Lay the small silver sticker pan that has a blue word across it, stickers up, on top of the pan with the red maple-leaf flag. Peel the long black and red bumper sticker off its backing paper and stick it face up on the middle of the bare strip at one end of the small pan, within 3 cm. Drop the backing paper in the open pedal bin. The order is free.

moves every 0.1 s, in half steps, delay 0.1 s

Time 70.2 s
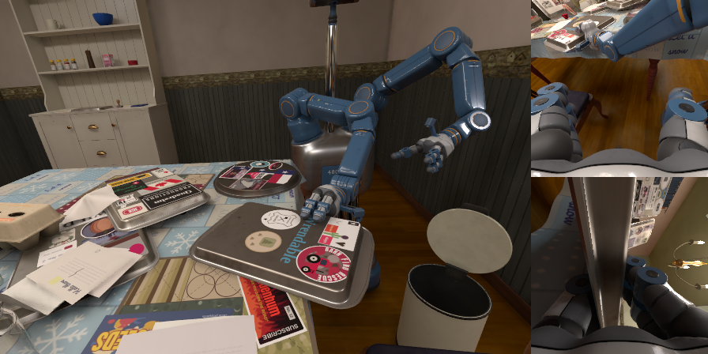C522 R521577374444495417503400505000t500489617i515510620m485510620e581539478 L608566434411538476479512597115t500572616i515429617m485429617e661486496

Rt500516486i500486490m500486490
Rt500517487i500486492m500486492
Rm500485493
Ri500484491
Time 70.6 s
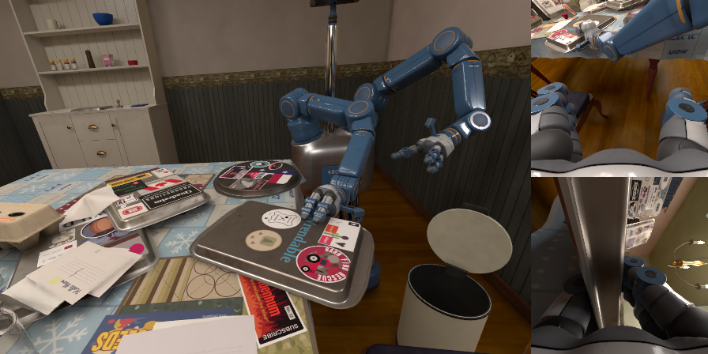C522 R520577374444494417503400505000t500489615i515508620m485509619e581539478 L608566434411538476479512597115t500572616i515429617m485429617e661486496

R500490500499500503500
R500474500497498507500
R500450500493498509500
R500432500491500512500
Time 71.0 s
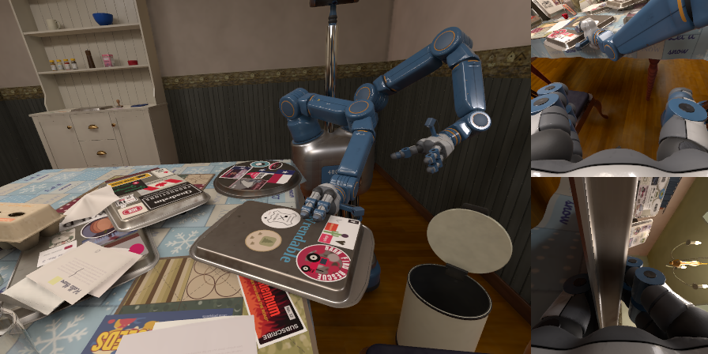C522 R520574374444492417505400506000t500489615i515507619m485507619e581539478 L608566433411538476479512597115t500572616i515429617m485429617e661486496

R495424503490500515500
R490426506489500516500e508490505
R479430512489502513500e509494507
R468438517495508508500
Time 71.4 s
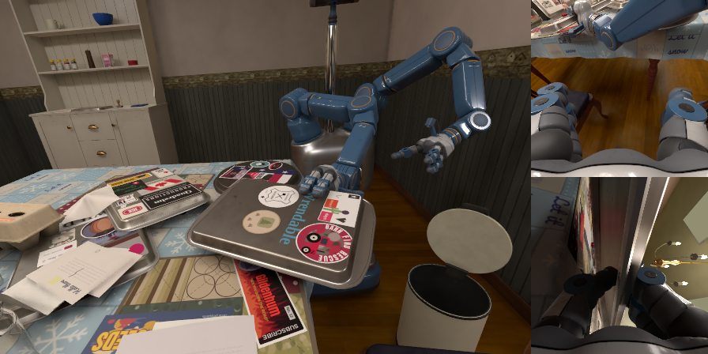C522 R520561374446483418514402512000t500489615i515508620m485507619e583535479 L608566433411538476479512597115t500572616i515429617m485429617e661486496

R458444523498510504500
R450450530498510501500
R445456533498510501500
R445454533498512501500
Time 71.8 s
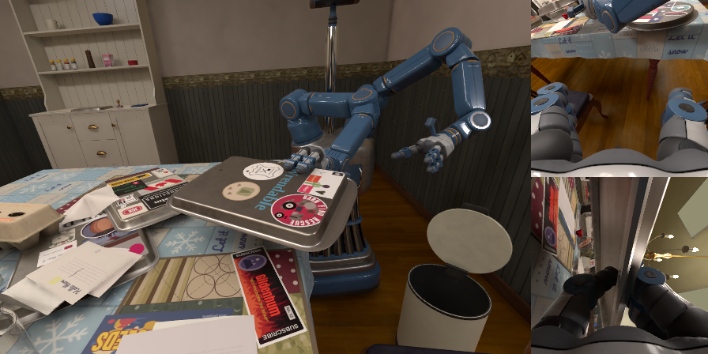C522 R510547379441478422519403513000t500489615i515508620m485507619e584529480 L608565434411538476479512597115t500572616i515429617m485429617e661486497

R452462529499510503500
R464470522499506503500
R478480513498504501500e500498500
R491490505
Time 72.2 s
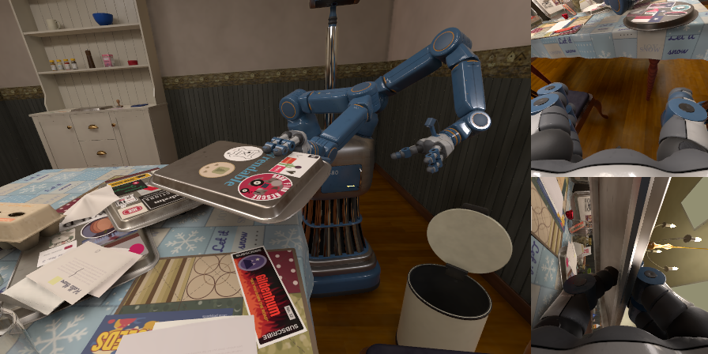C522 R500539385436478426520403512000t500489615i515508620m485507619e583523480 L608566434411538476479512597115t500572616i515429617m485429617e661486497

hold
hold
hold
R479498512499506503500
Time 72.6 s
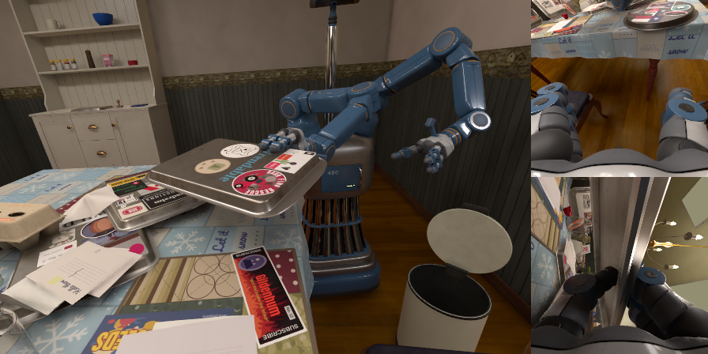C522 R499538386436478427520403512000t500489615i515508620m485507619e583524480 L608566434411538476479512597115t500572616i515429617m485429617e661486497

R459498525499512503500
R438500537500516500500
R423500544500520500500i500484490m500487493
R417500548498522501500
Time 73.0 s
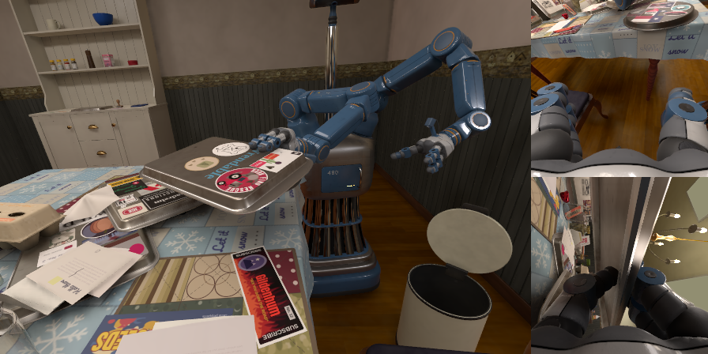C522 R491539391430478432521403510000t500489615i515508620m485507619e581523478 L608566434411538476479512597115t500572616i515429617m485429617e661486497

R418498547498522501500
R418498547500522500500e472506480
R418500547501524502500
R419502548499524503500i501482489m500489494
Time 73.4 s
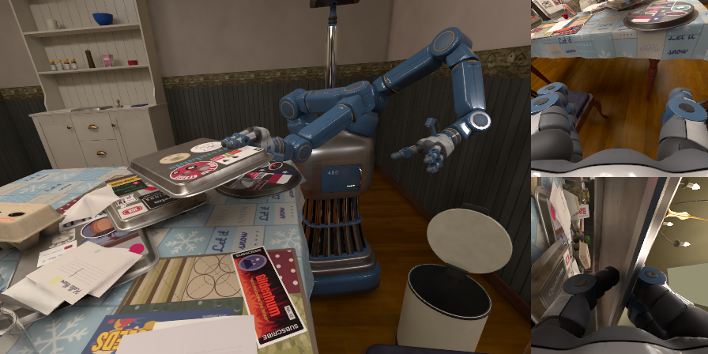C522 R472539401420478445522403507000t500489615i515509620m485506619e575523474 L608566434411538476479512597115t500572616i515429617m485429617e661486497

R419498548498522501500
R418498547500522500500
R418498547500522500500
R418500547500522500500e453502479
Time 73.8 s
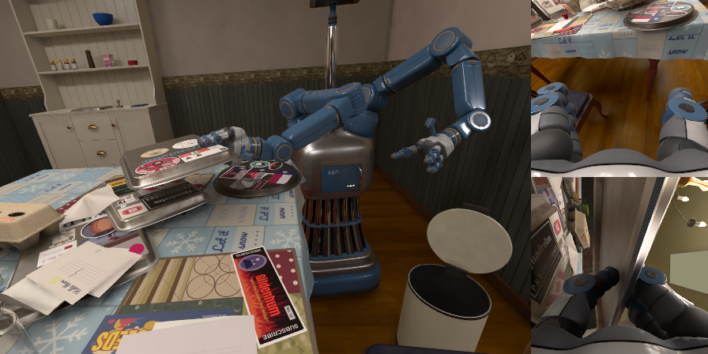C522 R454539412411479460522403503000t500489615i515509620m485507619e566523469 L608566434411538476479512597115t500572616i515429617m485429617e661486496

R422504545500520500500e451504480
R438520537501516495500e459500485
R457536526502512487500e468502489
R479542512501506486500
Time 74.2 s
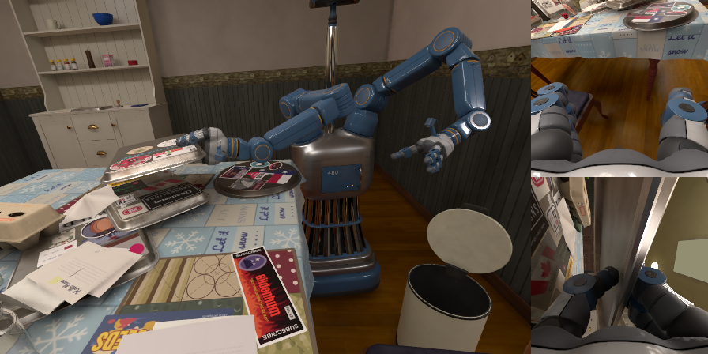C522 R438541421405481473520402499000t500489615i515509620m485507619e555523465 L608565434411538476479512597115t500572616i515429617m485429617e661486497

R494536506502502487500
R501524502502500487500
R501514502503500486500
R500512500503500482500m500490495
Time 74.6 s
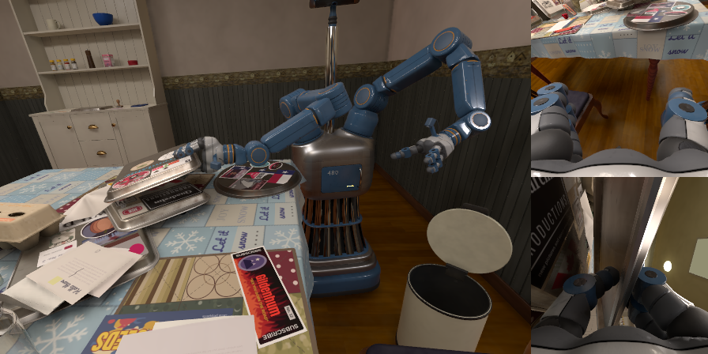C522 R435550423403493476508400497000t500489615i515509620m485507619e552522464 L608566434411538476479512597115t500572616i515429617m485429617e661486497

R500514500503500477500
R503516501502500476500
R501516502504500476500
R500512500503500482500
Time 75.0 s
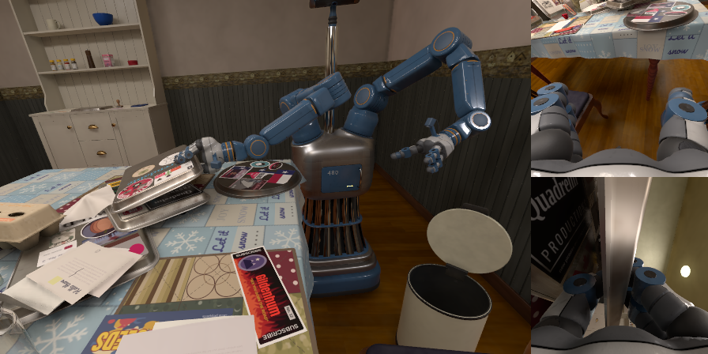C522 R435553423403509476491400495000t500489615i515507619m485507619e551514465 L608566434411538476479512597115t500572616i515429617m485429617e661486497

R500510500501498486500
R500506500501498490500
hold
hold
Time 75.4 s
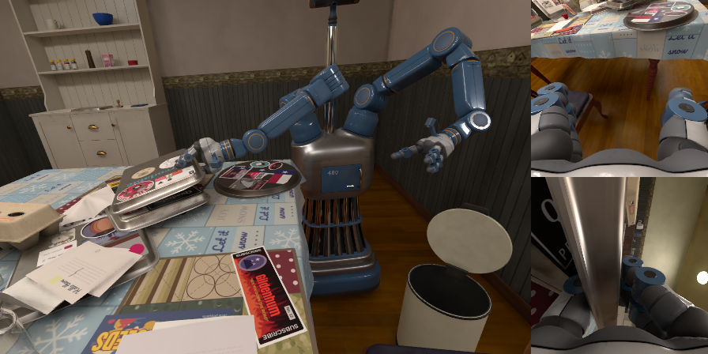C522 R435555423405520476481402494000t500488615i515507619m485507619e548509466 L608566434411538476479512597115t500572616i515429617m485429617e661486497

hold
Rt500509494i500491495m500494497
Rt500500499i500499500m500501500
Rt500499500i500501499
Rt500499500i500502497m500502501
Rt500499499i500503496m500504498
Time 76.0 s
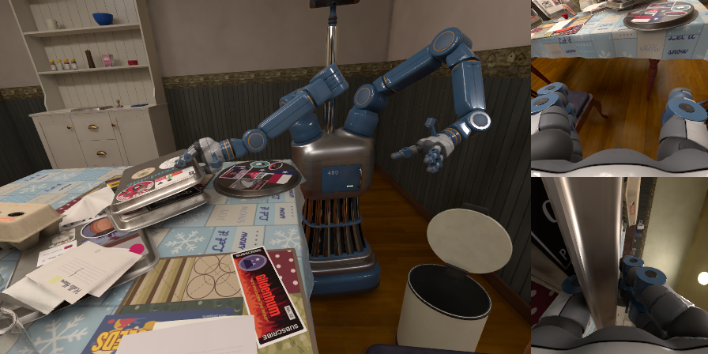C522 R435555423405521476480402493000t500486616i515508619m485507619e548509466 L608566434411538476479512597115t500572616i515429617m485429617e661486497

Rt500499499i500506499m500505498
Rt500492499i500513500m500514498
Rt500486499i500517501m500518499
Rt500479498i500517501m500520500
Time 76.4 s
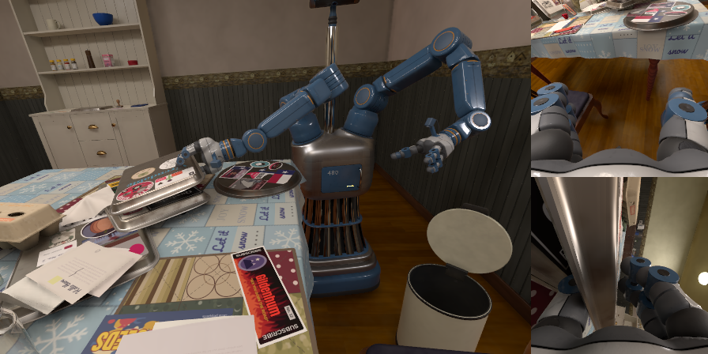C522 R435555423405521476480402493006t500483616i515512617m485511617e548508466 L608566434411538476479512597115t500572616i515429617m485429617e661486497

Rt500476497i500521501m500518500
Rt500472496i500521501m500518501
Rt500476495i500517500m500517500
Rt500482496
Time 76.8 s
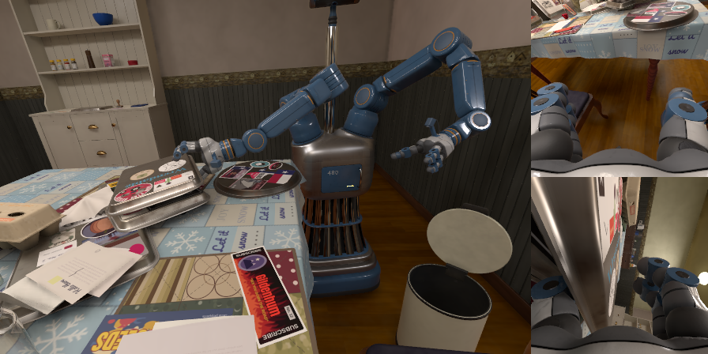C522 R435555423405521476480402493052t500458614i515533618m485531617e548508466 L608566434411538476479512597115t500572616i515429617m485429617e661486497

Rt500490498
Rt500495501
Rt500499502
Rt500502503
